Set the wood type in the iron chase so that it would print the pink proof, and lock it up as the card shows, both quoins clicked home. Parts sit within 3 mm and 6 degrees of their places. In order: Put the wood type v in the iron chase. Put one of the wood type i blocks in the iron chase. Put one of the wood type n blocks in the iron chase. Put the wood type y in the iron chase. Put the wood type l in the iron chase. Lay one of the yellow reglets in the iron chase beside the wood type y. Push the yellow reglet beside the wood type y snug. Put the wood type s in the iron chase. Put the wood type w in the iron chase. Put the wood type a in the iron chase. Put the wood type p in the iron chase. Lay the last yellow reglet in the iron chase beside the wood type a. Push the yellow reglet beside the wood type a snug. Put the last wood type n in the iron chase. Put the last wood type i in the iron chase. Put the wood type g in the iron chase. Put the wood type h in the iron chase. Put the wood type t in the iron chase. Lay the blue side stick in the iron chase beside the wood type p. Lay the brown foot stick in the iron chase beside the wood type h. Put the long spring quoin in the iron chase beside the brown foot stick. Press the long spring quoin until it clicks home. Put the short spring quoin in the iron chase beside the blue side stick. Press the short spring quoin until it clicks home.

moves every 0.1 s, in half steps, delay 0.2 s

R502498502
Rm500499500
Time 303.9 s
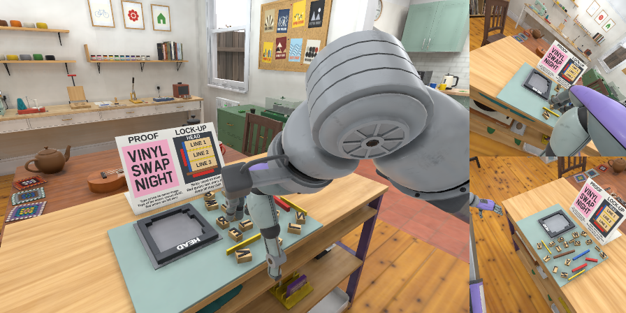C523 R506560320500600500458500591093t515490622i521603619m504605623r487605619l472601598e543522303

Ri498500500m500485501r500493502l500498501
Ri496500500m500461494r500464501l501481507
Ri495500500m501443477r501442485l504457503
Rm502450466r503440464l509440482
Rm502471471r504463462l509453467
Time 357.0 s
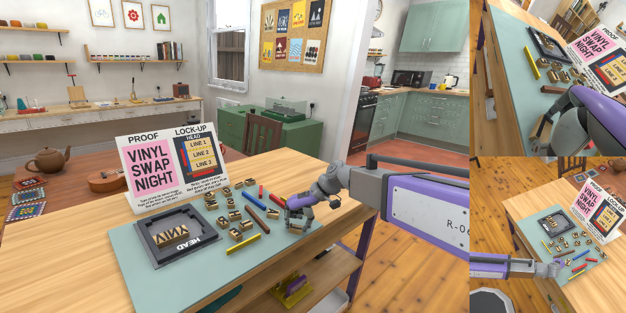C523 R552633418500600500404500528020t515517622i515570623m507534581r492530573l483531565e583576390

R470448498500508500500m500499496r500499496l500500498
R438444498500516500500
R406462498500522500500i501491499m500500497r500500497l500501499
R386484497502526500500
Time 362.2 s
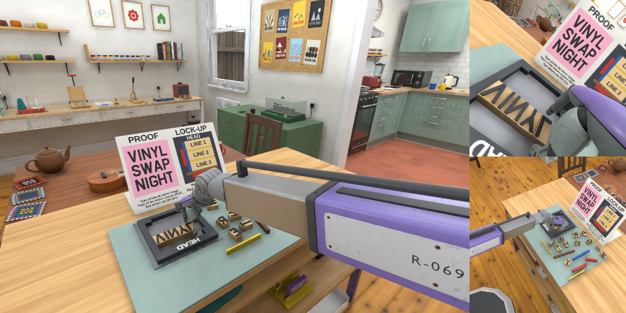C523 R466630417498600500443498582031t515511622i515581623m507533580r491530574l482531564e503575378

R502492500m500501502l500501502
Rm500501502
Rm500501502
Rm500502502
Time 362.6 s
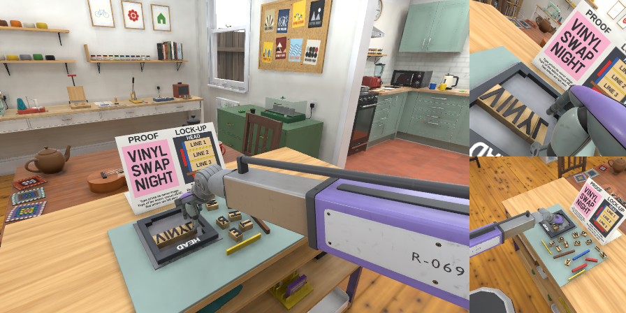C523 R466627417498600500443498582029t515514622i515581623m506534585r491531578l482532570e503573378

R512488497t500502500i500501500
R529470490t500505500i500497500
R559464480t500509500i500493500
R596476468500498498500t500509500i500492500
R623490460t500507500i500493500
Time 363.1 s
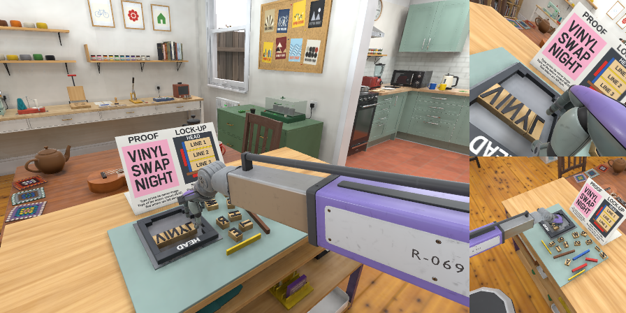C523 R469624416497600500443498582025t515517622i515579623m506536587r491531578l482532570e505570377

R633498454498500498500t500504500i500493500
R627504456498500498500t500505500i500492500
R615510461i500492499
R592514470500500496500t500504500
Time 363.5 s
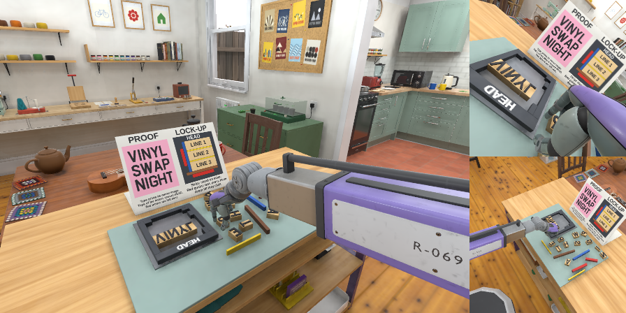C523 R493622407498600500443499582013t515526622i515570623m506536587r491531578l482532570e525567368

R566514478t499505500
R539510486t500503499i500498500m500499499r500500499
R518502495t500501500i500504501m499500500
Rt500501500i500501500
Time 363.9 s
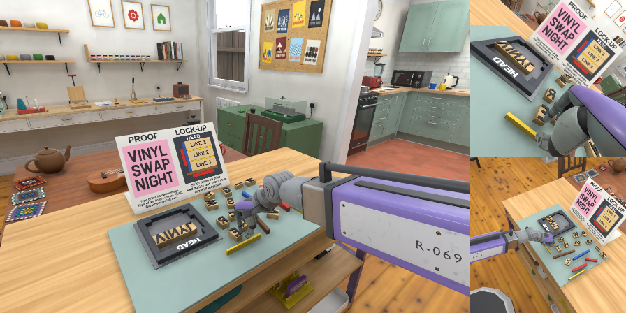C523 R510625402500600501443499582004t515531622i516563622m506536587r491531578l482532570e542569361

Rt500504499i500499500m500501500
Rt501508498i501492499m501499496r500499496l501500498
Rt499500500i500501500m501500500r500499500l500500501
Rt500497501i500501500m500500501r500500501
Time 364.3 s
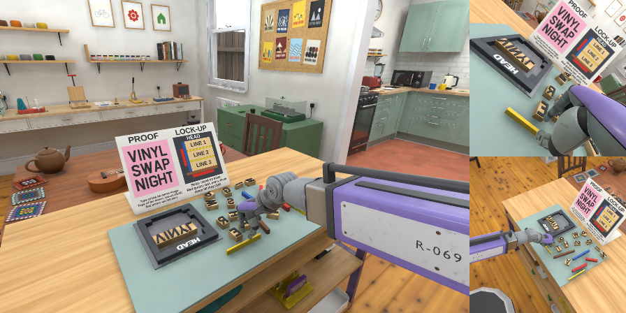C523 R511625401500600500443500582001t515534622i516563622m506537586r491532578l482532570e544569360

R496506496
R489520489
R485532489
R492534494
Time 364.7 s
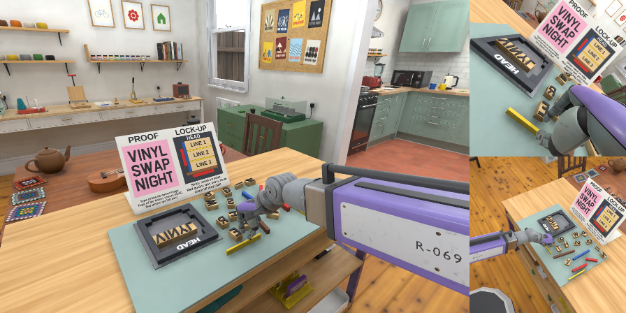C523 R511626401500600500443500582002t515533622i516563622m506536586r491531578l482532570e543569360

R498526498
R502518498
R502510500
hold
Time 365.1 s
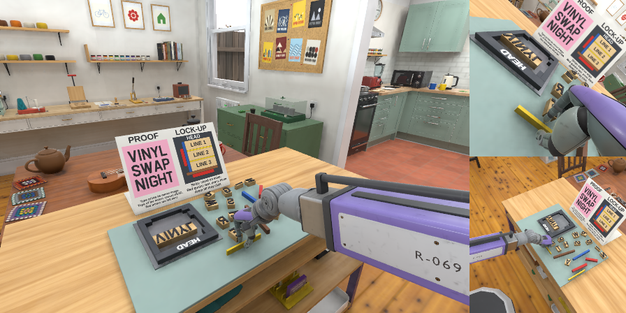C523 R509632400500600500443500582002t515533622i516563622m506536587r491531579l482532570e541574359

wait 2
Rt500504500i500503501
R502500500t500506500i500501500
hold
Rt500505500i500499500
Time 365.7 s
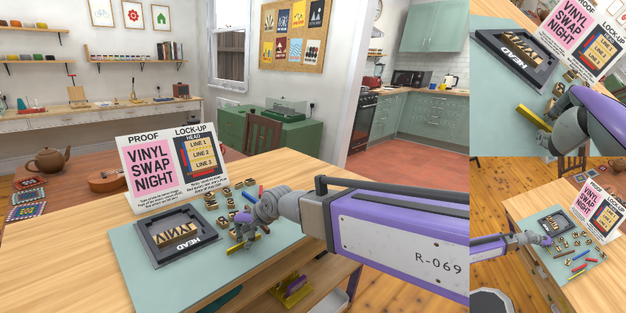C523 R509633400500600500443500582002t515533622i516564622m506536587r491531579l482532570e541576359

Rt500504500i500501500
Rt500504500
Rt500505500i500499500
Ri499501500
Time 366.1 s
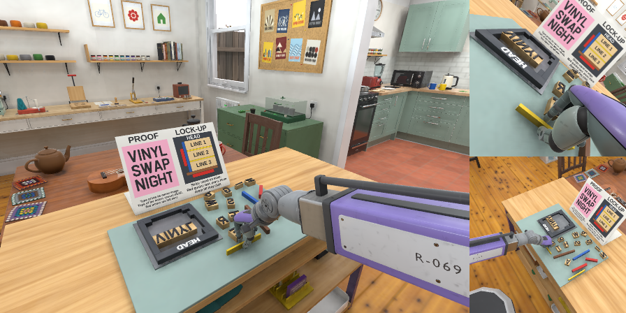C523 R509634400500600500443500582000t516539622i516564622m506536587r491531579l482532570e541576359

Rt499504499i499500500
Ri500499500
Ri500499500
Ri500499500
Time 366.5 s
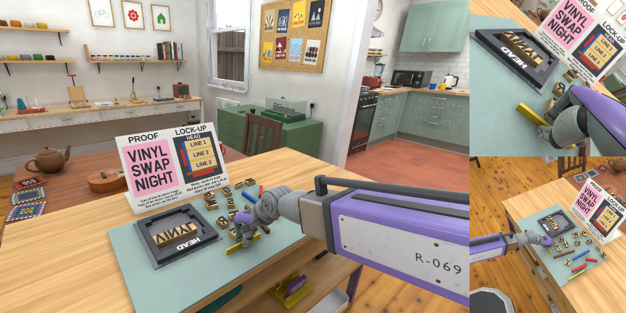C523 R509634400500600500443500582000t516541623i515565622m506537587r491531579l482532570e541576359

Ri500496499
hold
hold
Rt499502499i499507501
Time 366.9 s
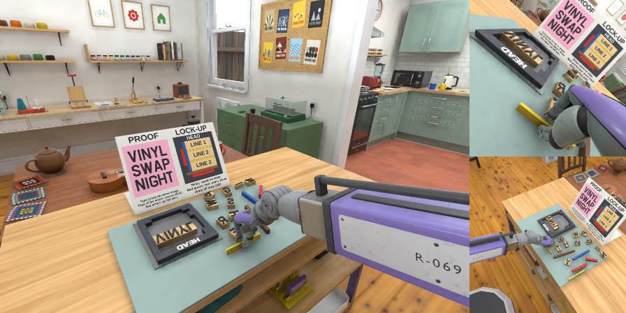C523 R509634400500600500443500582000t516541623i516562622m506537587r491531579l482532570e541576359

Rt500506497i500503501m500499498r500499498l501500499
Rt500509496i500498500m500498496r500499496l502499496
Rm500498496
Rt499500500i500501500m500499501r500500501l500501502
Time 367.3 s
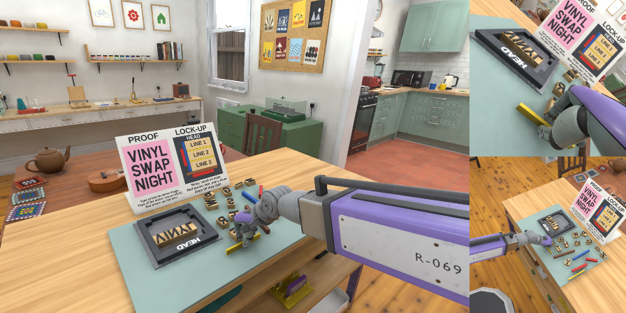C523 R509634400500600500443500582000t516541622i515565623m506537587r491531578l482532570e541576359

Rt499501499i500497499m500499501r500500501l500501503
Rt500505498i501493499m500498497r500500497l500500499
Rr500499496l501499496
Rm501498496r500499496
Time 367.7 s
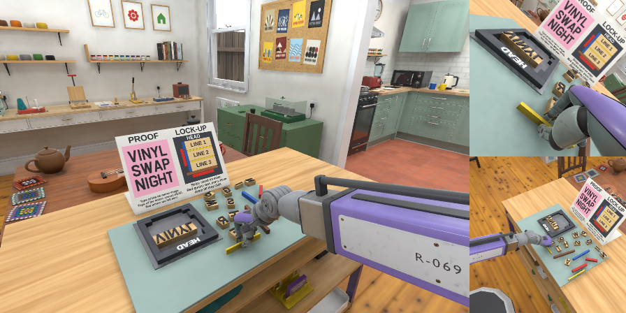C523 R509634400500600500443500582000t516542622i516563622m506537586r491531578l482532569e541576359

Rt500508497i501495499m501498496r500499496l502500496
Rt500509497i501495499m501498496r500499496l501500496
Rm500498496r500499496
Rm500498496r500499496l501500497
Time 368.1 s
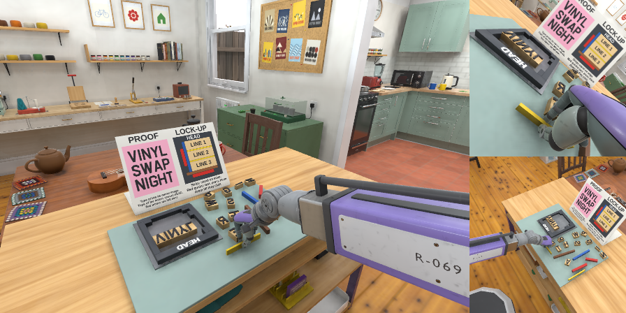C523 R509634400500600500443500582000t516542621i516560622m506536584r492530573l483531565e541576359

Rr500499496
hold
R502484498
R500466500m500499496r500500497
R478448507
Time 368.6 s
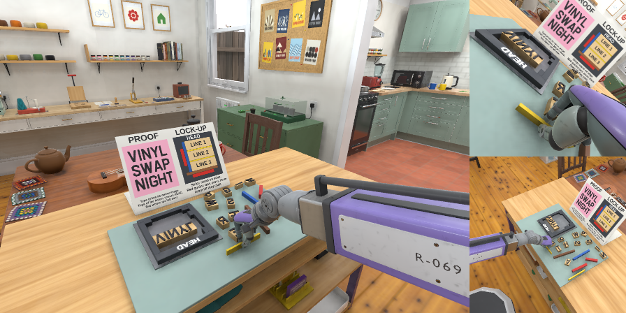C523 R509634400500600500443500582000t516542622i516560622m506536582r492528568l484531560e541576359

R447440517
R412452526m501499496r500501498
R390476533
R377494536m500499496
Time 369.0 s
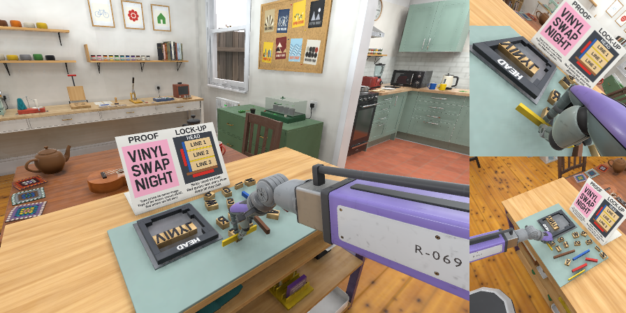C523 R504625401500600500443500582000t516543622i516560622m506535580r492528567l484531559e537569361

R375498538500500502500
R375500538m500499496r499500497
R373502538
R386506535
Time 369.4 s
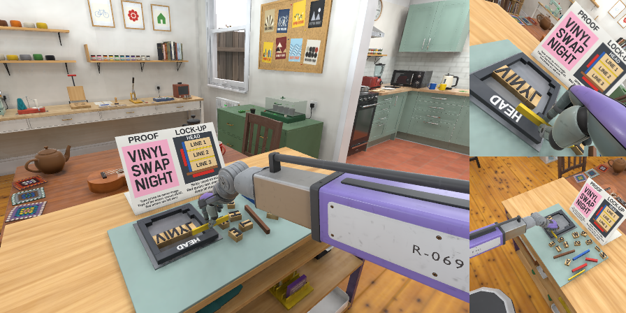C523 R480622408501600500443501582000t516543622i516560622m506535577r492529567l484531559e515567369

R402514528t501508497m500498498
R424516521
R449514515
R473508508
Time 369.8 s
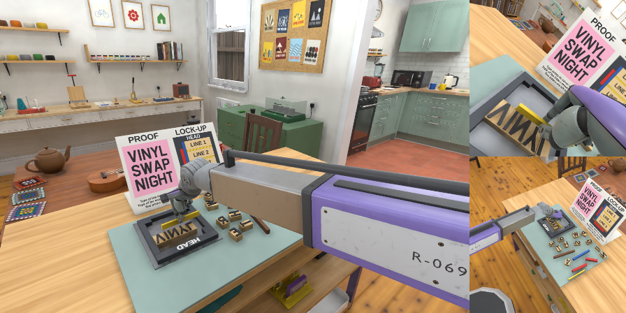C523 R456624416501600500443501582000t516543622i516560622m506534575r492529566l483531559e493569378

hold
R500498500
hold
hold
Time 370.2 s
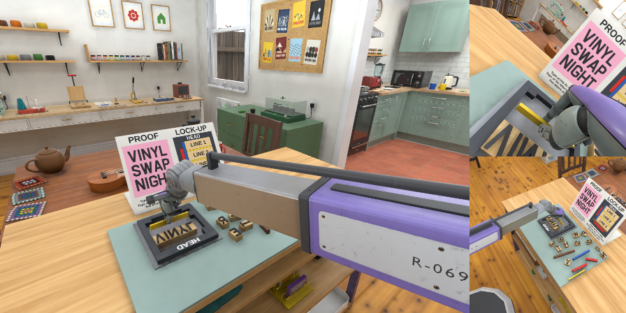C523 R449626418500600500443500582000t516543622i516560622m506533574r492529566l483531559e486571380

R502510500498504498500
R502522500496506494500
R502526498
R504522496500502498500
R507514490
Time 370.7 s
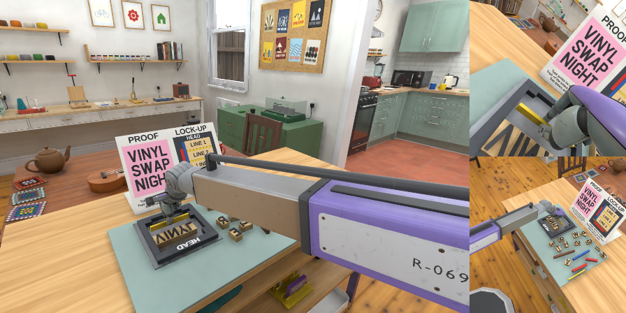C523 R449628418502600499445502583000t516543622i516560622m506533574r492529566l483531559e485573381

R509504487
R511498483
R513498483
R513498483
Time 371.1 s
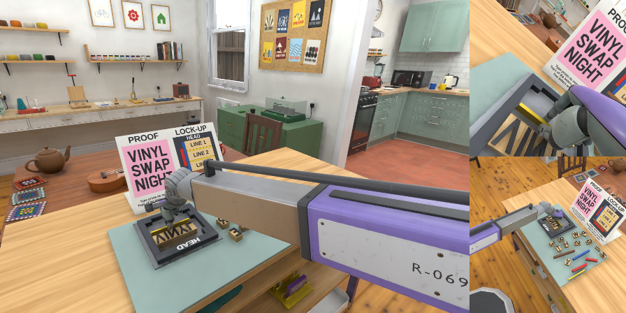C523 R449632416503600499445503584000t516543622i516560622m506533574r492529566l483531559e485576379

R511498485
R509496491
hold
R504498498
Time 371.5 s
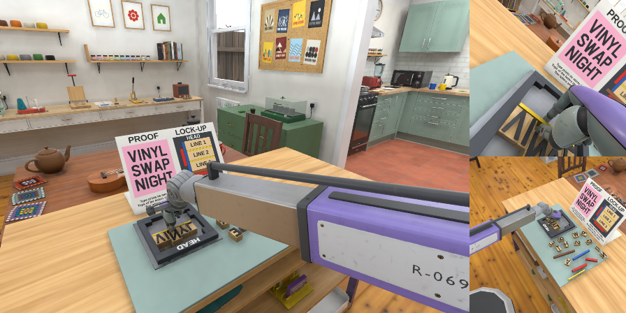C523 R452632413503600499445503584000t516543622i516560622m506533574r492529566l483531559e487576376

R502498498
hold
hold
hold
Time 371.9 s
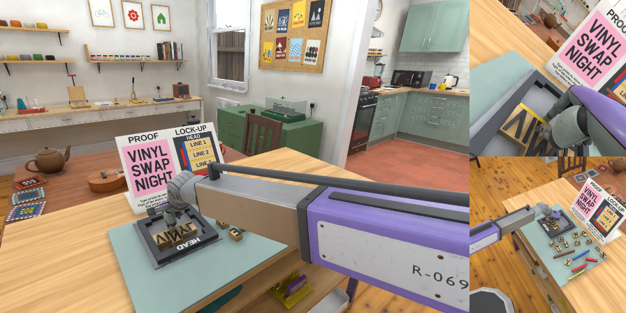C523 R452632412503600499445503584000t516543622i516560622m506533574r492529566l483531559e487576375

Rt501504498i500497499r500500499l500500501
R502500500t499500500i500501500r500500501l501500500
Rt500499500r500500499l501500500
Rt500499500r500500499l501500500
Rt500499500i500501500r500500499l500500501
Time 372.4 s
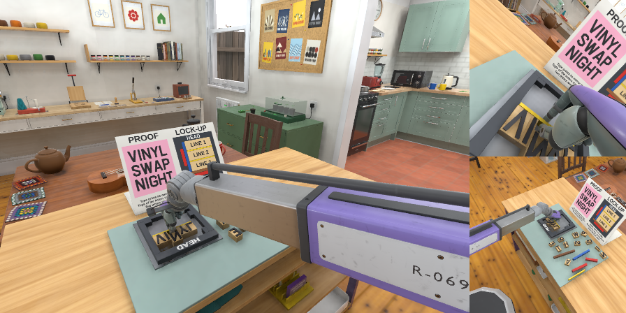C523 R452632413503600499445503584000t516543621i516561622m506533574r492529567l483531559e487576375

Rt500499500l500500501
Rt500494500i499504501m500500501r500500501
R502496500t499491500i499505501m500502505r499501504l500500506
R500496502t499491500i499503500m500502506r499501506l500500505
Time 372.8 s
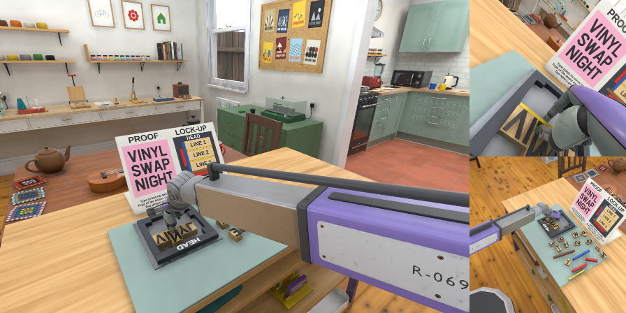C523 R452633413503600499445503584000t516541622i516562622m506533574r492529567l483531559e487576376

R498492504i500499500m500502506r499501506
R500488504r500502506l500500505
R500480502m500501503r500501503
R502470500m500501506r500501503l499502506
